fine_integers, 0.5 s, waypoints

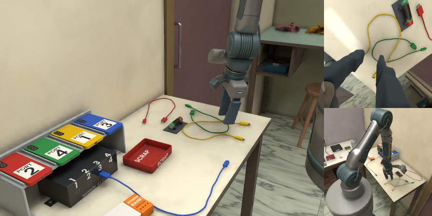R 423 109 74, 23 -11 -97, 75 -61 25, 36. Camera -64 947 526, 61 -67 -41, -74 -67 -1
42321,10856,7356,26464,12686,2379,3575

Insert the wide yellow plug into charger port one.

40904,1074,3987,27569,7190,1155,3575
